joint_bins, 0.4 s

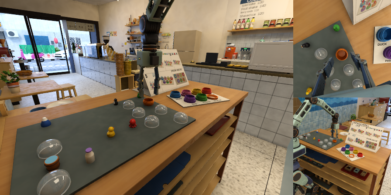R joints 5 38 -9 89 6 52 -3, 572 -108 79, 1 -1 -100, -22 -98 1, 68. Torso joints 346. Base. Camera 135 304 272, 69 -63 -35, -67 -74 1

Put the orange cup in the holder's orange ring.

130 136 129 126 130 123 128 125 128 128 128 128
